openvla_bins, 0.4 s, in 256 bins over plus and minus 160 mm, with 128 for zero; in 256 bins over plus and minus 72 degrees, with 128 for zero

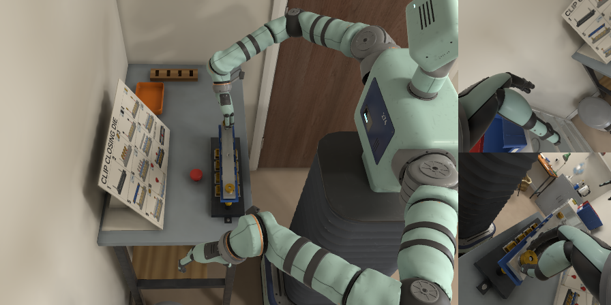R -7 -105 1424, -5 62 79, 19 78 -60, 21, tips 12 21 104, 21 54 105, 5 55 105. L -51 250 908, -5 61 79, 100 1 6, 81, tips 13 10 103, 18 -89 104, 3 -90 105. Base. Camera 1195, 5 -61 -79

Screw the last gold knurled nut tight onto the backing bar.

128 127 128 126 145 149 17 129 129 128 128 127 128 128 127 128 128 128 128 128 128 128 255 128 128 128 128 128 128 128 128 128 128 128 128
